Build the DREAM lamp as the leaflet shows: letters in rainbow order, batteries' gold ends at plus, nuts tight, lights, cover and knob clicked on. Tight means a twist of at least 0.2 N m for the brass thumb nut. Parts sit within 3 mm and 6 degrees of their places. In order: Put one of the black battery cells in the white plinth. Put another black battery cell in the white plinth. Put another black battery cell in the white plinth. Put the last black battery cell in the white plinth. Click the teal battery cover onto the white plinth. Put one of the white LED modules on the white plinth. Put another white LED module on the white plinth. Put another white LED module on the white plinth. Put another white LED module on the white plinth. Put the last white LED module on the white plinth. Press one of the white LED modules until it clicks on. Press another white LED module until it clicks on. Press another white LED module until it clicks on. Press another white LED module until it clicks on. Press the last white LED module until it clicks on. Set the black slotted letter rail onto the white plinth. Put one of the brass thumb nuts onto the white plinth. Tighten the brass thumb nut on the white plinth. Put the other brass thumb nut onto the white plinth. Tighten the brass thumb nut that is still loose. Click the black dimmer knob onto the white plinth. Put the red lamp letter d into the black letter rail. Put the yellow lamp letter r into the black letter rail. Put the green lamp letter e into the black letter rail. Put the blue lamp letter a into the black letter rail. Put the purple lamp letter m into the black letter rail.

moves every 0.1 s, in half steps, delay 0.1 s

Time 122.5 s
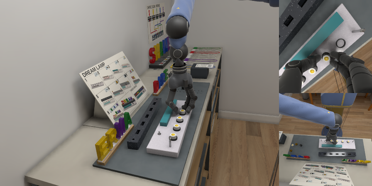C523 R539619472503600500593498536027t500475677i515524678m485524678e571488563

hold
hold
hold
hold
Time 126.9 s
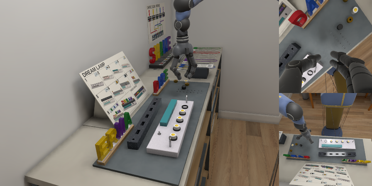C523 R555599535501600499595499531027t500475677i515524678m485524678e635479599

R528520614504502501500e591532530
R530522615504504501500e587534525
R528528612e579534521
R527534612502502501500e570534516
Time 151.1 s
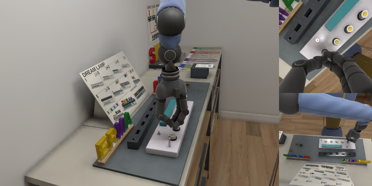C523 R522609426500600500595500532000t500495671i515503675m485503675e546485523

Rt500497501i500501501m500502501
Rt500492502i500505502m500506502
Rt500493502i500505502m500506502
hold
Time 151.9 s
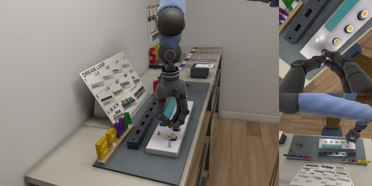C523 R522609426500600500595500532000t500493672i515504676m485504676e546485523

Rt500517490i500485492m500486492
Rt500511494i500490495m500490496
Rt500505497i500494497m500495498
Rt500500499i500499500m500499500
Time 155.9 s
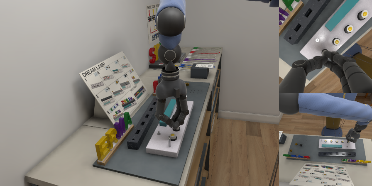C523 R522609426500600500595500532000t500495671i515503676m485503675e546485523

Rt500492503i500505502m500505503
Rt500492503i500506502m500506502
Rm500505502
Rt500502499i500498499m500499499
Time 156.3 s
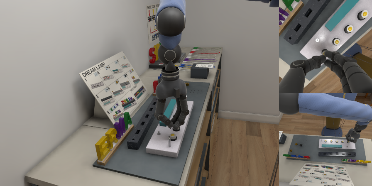C523 R522609426500600500595500532000t500488674i515508678m485508678e546485523

Rt500517492i500486493m500486493
Rt500529483i500475487m500476487
Rt500527483i500477487m500477487
Rt500519489i500483491m500484492
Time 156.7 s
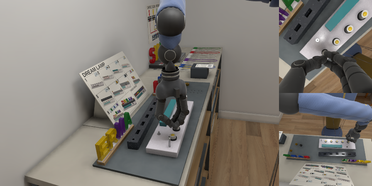C523 R522609426500600500595500532000t500495670i515502675m485503675e546485523

Rt500513492i500488494m500489494
Rt500508496i500492497m500493497
Rt500503499i500497499m500497499
Rt500498501i500501501m500502501
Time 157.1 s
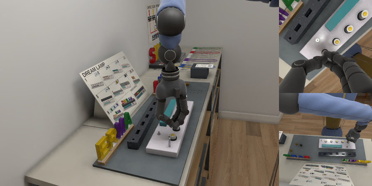C523 R522609426500600500595500532000t500495671i515503675m485503675e546485523

Rt500492503i500505503m500506503
Rt500492503i500506503m500506503
Ri500505502
R501496498t500501500i500500499m500499499
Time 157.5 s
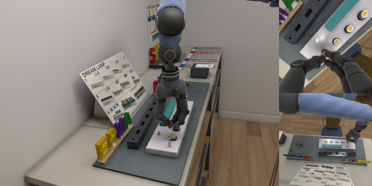C523 R522609426500600500595500532000t500487674i515508678m485509678e546485523

R497486503500504500500t500496501i500505500m500505500
R492476514500508500500t500483502i500519501m500519501e512462508
R477476545500520500500t500474502i500529501m500528501e524446524
R462482574500532500500t500478501i500524500m500524500e533466551
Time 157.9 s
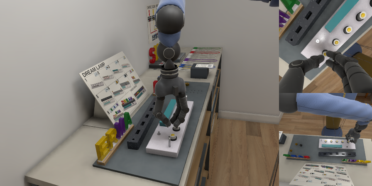C523 R521606429500600500596500528020t500477676i515519679m485519679e548478525

R449494600500542500500t500488500m500513499
R443504613501546498500t500496500
R443516613501548498500
R445522607502548501500
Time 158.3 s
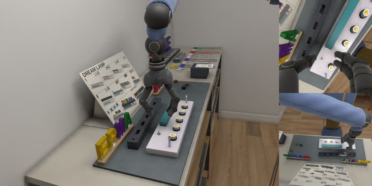C523 R510605451501600499600499497054t500461676i515538679m485537678e556480541

R454528589502540501500t500501500i500499499e524526546
R464530569501530502500
R478528542501520502500
R490522520502510501500
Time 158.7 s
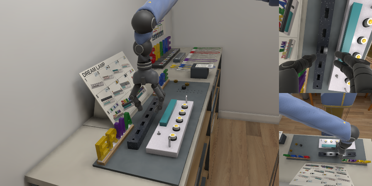C523 R501612469500600499595499470053t500461676i515537678m485537678e560485549

R497514503
R499506498
hold
R502498499
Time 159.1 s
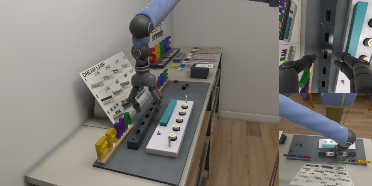C523 R500615471501600500595499468053t500461676i515537678m485537678e560486549

R502498499
hold
hold
hold
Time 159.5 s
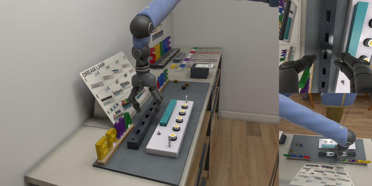C523 R500615471501600500595499468053t500461676i515537678m485537678e560486549

hold
hold
hold
hold
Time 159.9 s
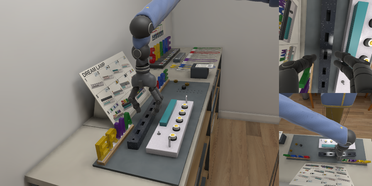C523 R500615471501600500595499468053t500461676i515537678m485537678e560486549

hold
hold
hold
hold
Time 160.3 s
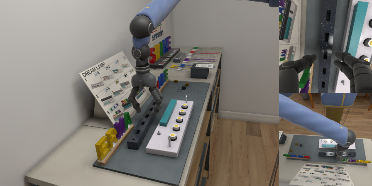C523 R500615471501600500595499468053t500461676i515537678m485537678e560486549

hold
hold
hold
hold
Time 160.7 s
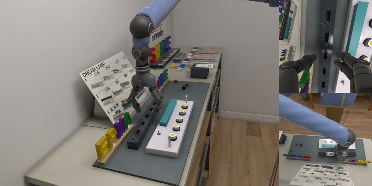C523 R500615471501600500595499468053t500461676i515537678m485537678e560486549

hold
hold
hold
hold
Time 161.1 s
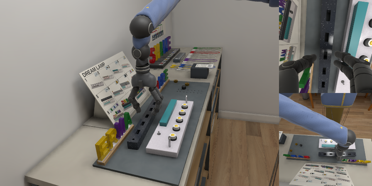C523 R500615471501600500595499468053t500461676i515537678m485537678e560486549

hold
hold
hold
hold
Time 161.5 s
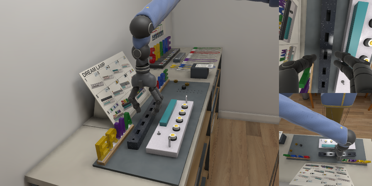C523 R500615471501600500595499468053t500461676i515537678m485537678e560486549

hold
hold
hold
hold
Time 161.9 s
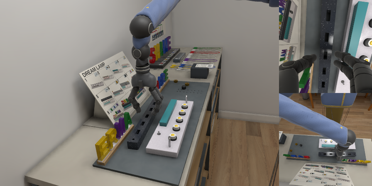C523 R500615471501600500595499468053t500461676i515537678m485537678e560486549

hold
hold
R501500496
R501514496
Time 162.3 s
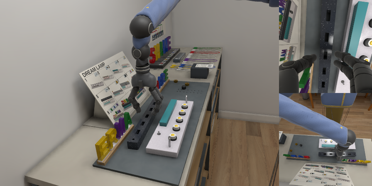C523 R500615471501600500595499468053t500461676i515537678m485537678e560486549

R501528496
R501532496
R501526496
R501514496501502502500
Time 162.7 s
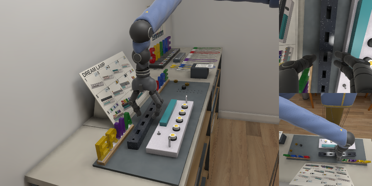C523 R500621471501600500595499468053t500461676i515537678m485537678e559491548

hold
hold
Rt500504500i500496500m500496500
Rt500510500m500495500
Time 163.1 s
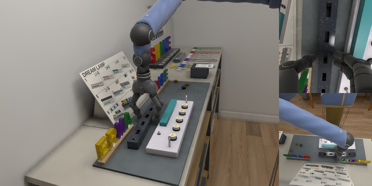C523 R500622471500600500594500467053t500461676i515537678m485537678e559491548

Rt500505500i500496500m500495500
Rt500505500i500496500m500495500
R502498499t500499500i500496500m500495500
Rt500501500i500501500m500499500
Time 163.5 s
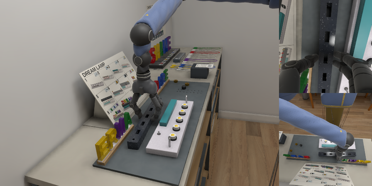C523 R500622471500600500594500467042t500468676i515533678m485532678e559491548

Rt500515496i500491498m500490498
Rt500529489i500481494m500480494
Rt500537483i500472490m500472489
Rt500532485i500474491m500473490
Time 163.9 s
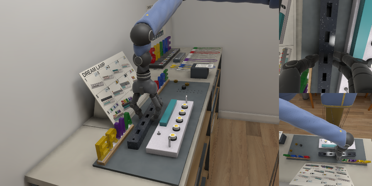C523 R500622471500600500594500467039t500470676i515531678m485531678e559491548

Rt500531487m500473491
Rt500530488i500474492m500474491
Ri500475492
R501494496t500529488
R503482497m500475492
R508466494
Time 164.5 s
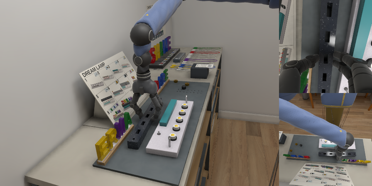C523 R500621471500600500594500467038t500471676i515531677m485531678e559491549

R529444487e512464508
R552426479e519456514
R575424469500502500500t500528489i500476493e522458517
R590432463501504498500e521462514
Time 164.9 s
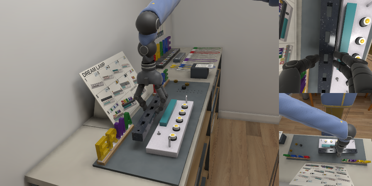C523 R510608467499600500594501466038t500471676i515531677m485531678e563482551

R596446461e516466509
R594456460499502498500e514476508
R583474465499504498500m500476492e509488507
R566490473
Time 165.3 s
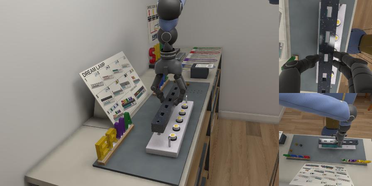C523 R529599459499600500593501464038t500471676i515531678m485531678e566476552

R538504482t500527490i500477493
R520512489
R508512494
hold
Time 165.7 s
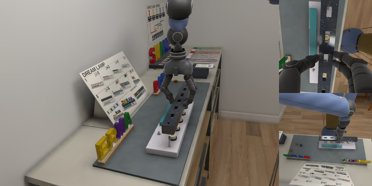C523 R534601457500600500593500464038t500471676i515531678m485531678e565477552

R501498498
Rt500527490i500478493m500477493
hold
R501498496
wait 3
R503500497502500507500t500526490m500478493
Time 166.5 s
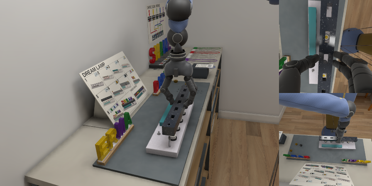C523 R534601457500600500593500464038t500471676i515531678m485531678e565478552

R508504494507500512500
R510508493508500517500
R509508490508500517500
R509506492506500514500e490484478
